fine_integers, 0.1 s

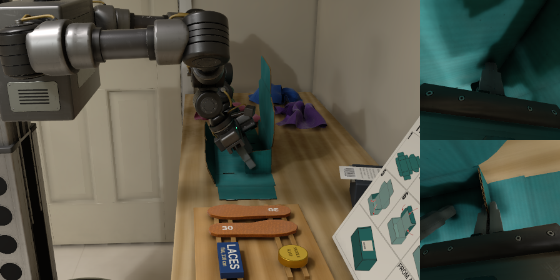R 568 -79 34, 56 0 -83, 0 -100 0, 2. L 583 8 18, 43 -51 -74, 87 1 50, 0. Base. Camera 423 -1281 538, 3 94 -34, 100 -3 -1
56831,-7924,3392,30027,-9,9131,219,58310,801,1759,18146,15848,-100,0,0,0,0

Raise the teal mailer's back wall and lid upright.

57054,-7883,2875,30091,51,8918,0,57522,2960,2547,18499,16090,-1015,0,0,0,0
